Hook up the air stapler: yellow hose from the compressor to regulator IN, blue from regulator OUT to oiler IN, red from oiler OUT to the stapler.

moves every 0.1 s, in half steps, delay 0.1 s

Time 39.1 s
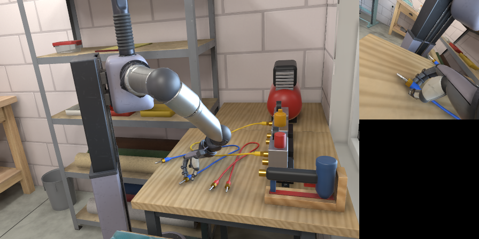C519 R500634485478596485431495573014t513525604i520551605m505552605r492534555e489541444

R499450503t502518494i499490497m500492497
R499444503t501513496i499493498m500494498r500500498
R499458503r500500498
R498476501r500500498e503470510
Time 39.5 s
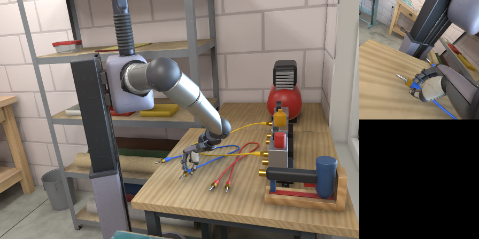C519 R500628485478596485431496573011t512527604i520550605m505552605r492534552e490534445

Rt502513496r500500498
hold
Rr500500498
hold
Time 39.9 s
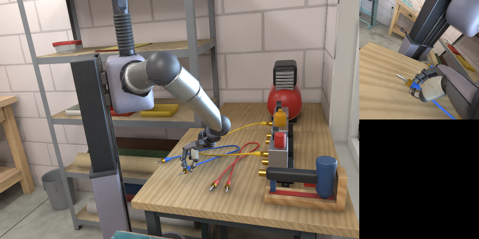C519 R500626485478596485431495573011t512527604i520550605m505552605r492534550e490530446

R508494503499494498500
R530486505496478497500r500501499
R550480506495464496500
R559478506495454496500
R557480507495450494500i498492498r500501499
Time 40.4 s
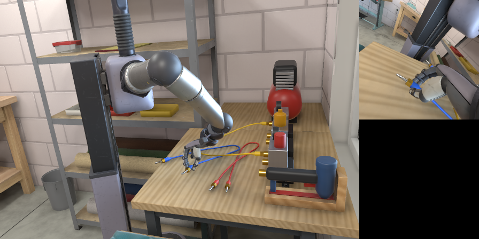C519 R504624485481596482424497564011t512527604i520550605m505552605r492535548e493532447

R550484506496446493500t502515495i498491497m499493497
R542488508496446493500t502517494i498490496m499492496
R537492506498446492500t503518493r500501499
R532496506498446492500t502517495i499491497m500493497
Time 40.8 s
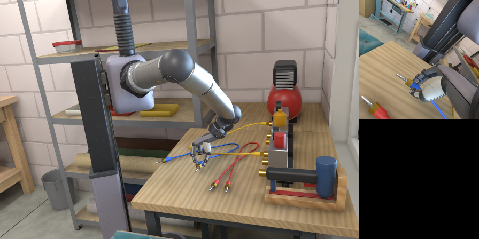C519 R511622485489596476410501544011t512527604i520550605m505551605r492536547e500530452

R531496504498446492500t502515495i499492497m500494497
R530496505498446492500t502513496i499493498m500495498
R530496505498446492500
R529498503498446492500
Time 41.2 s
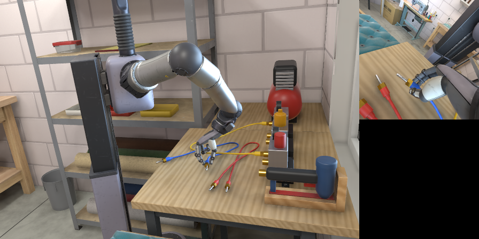C519 R517622486500596473402505517011t513527604i520550605m505551604r492536546e506527458

R530498502500446491500
R530496502501446493500
R530496502503446492500
R529496503503446492500
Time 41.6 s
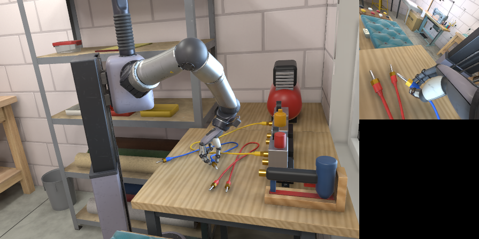C519 R522621486512596475401509489011t513527604i520550606m505551605r492536546e510525462

R528496502503446492500
R530496501503446492500
R530496501503446492500
R530496501503446492500t500512496
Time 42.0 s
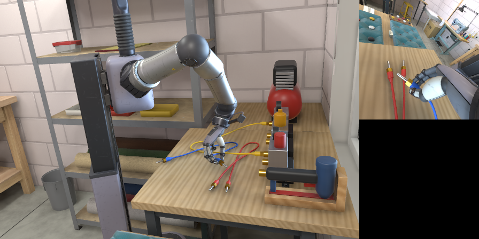C519 R527621486522596481409514462011t513527604i520550606m505551605r492536546e511523465

R530496501504446494500
R530496501504446494500
R530496501505446493500
R531496500506446495500
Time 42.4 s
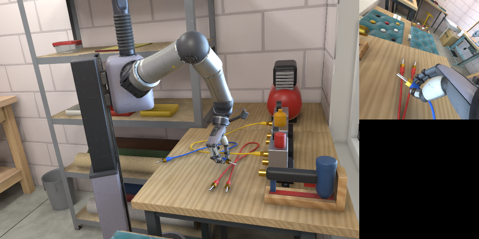C519 R532621486530595490423518438011t513527604i520550605m505551605r492536546e511521466

R531496500506446495500
R536498500506448495500
R543502496504452495500
R552506491504460495500
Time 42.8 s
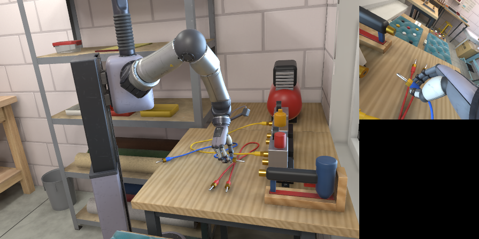C519 R537620486534594502444522420011t513527604i520550605m505551605r492536546e509519465

R554506488504472498500
R549506486
R534502492
R518500495
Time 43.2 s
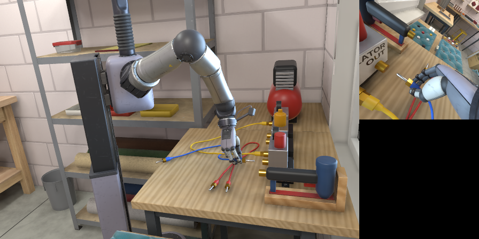C519 R545622484534594511460525412011t513527604i520550605m505551605r492536546e509520464

hold
hold
hold
R504500500499494498500
R510502497498490496500
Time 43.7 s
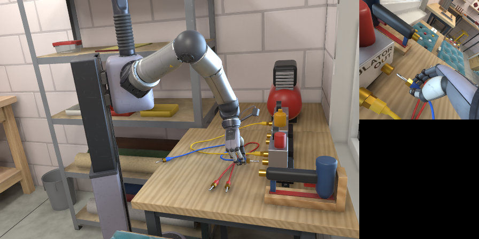C519 R547622484534593511460525412011t513527604i520550605m505551605r492536546e509520464

R515502494
R519502493
R520500494
R520498494500498500500
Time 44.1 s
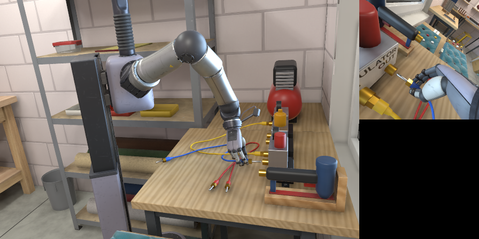C519 R549622483535593512464525410011t513527604i520550605m505551605r492536546e509520464

R514498497
hold
Ri498492497m500495498
hold
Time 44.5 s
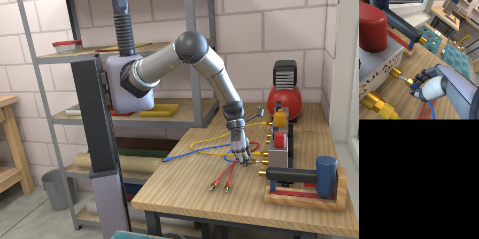C519 R552622482534593512465525410011t512527604i520550605m505551605r492536546e510521465

hold
R508498498t502519493i499489495m500492496r500500501
R518498495t502522492i499487495m499491496
R528498493t502523491i498487495m499490496
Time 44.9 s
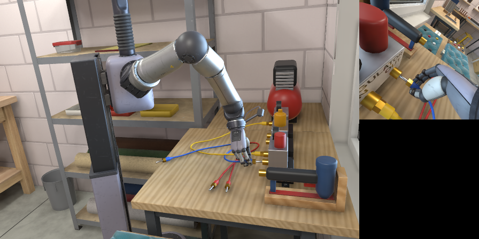C519 R552622482534593512465525410011t512527604i519550605m506551605r492537547e510521465

R536498491t503526489i497486494m499489495
R540498491t505529486i497484493m500487494
R542500490t506532484i497483492m500486493r500500499
R548500489
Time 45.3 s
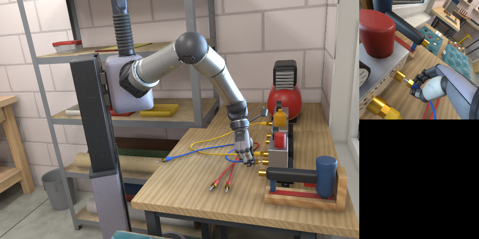C519 R555622481534593512464524410010t510527604i519549605m505550604r492537547e511521465

R550502488t508532484
R543502492t509533483i502484493
hold
R517502498
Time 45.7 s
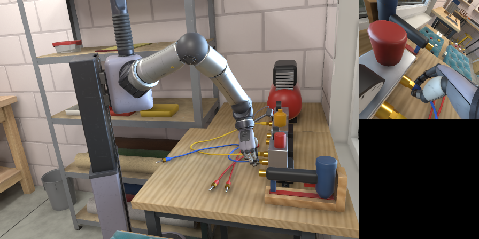C519 R558622480533594512464524410010t507527604i515548604m507549604r492536546e512522466

R507502501
R500502504
R496502505
R496502505
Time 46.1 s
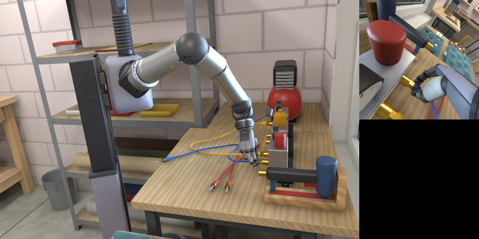C519 R558622480534593512464525410010t508527604i516548604m508550604r492536546e511522466

hold
hold
hold
hold
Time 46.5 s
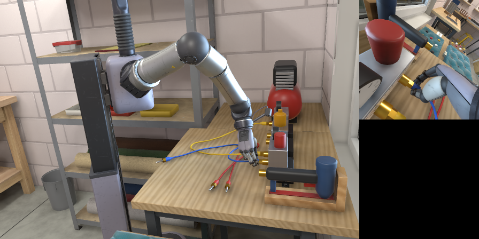C519 R558622480535593512465525410010t509527604i517549605m508550604r492536546e511522465

Rt503518494i501491497m498493497
Rt499500500i499500500m500499500
Rt500499500i499501500m500501500
R499502503t500498500i499503500m501502500
Rt500497500i499504500m501503500
Rt501494500i500507500m500506500r500499502
